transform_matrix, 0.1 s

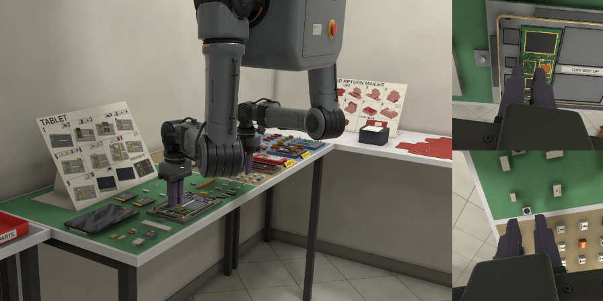R 291 -328 55, 0 0 -100, 100 3 0, 18. L 311 52 46, 0 0 -100, -8 -100 0, 12. Base. Camera -557 1192 583, 50 -83 -26, -85 -53 3
right matrix: -0.034 0.999 -0.004 0.291 0.999 0.034 -0.001 -0.328 -0.001 -0.004 -1.000 0.055; gripper: 0.018
left matrix: 0.997 -0.081 -0.002 0.311 -0.081 -0.997 0.003 0.052 -0.002 -0.003 -1.000 0.046; gripper: 0.012
base: 0.000 0.000 0.000

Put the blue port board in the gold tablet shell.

right matrix: -0.034 0.999 -0.005 0.291 0.999 0.034 -0.001 -0.328 -0.001 -0.005 -1.000 0.055
left matrix: 0.939 -0.345 -0.001 0.303 -0.345 -0.939 0.004 0.082 -0.002 -0.003 -1.000 0.051; gripper: 0.037
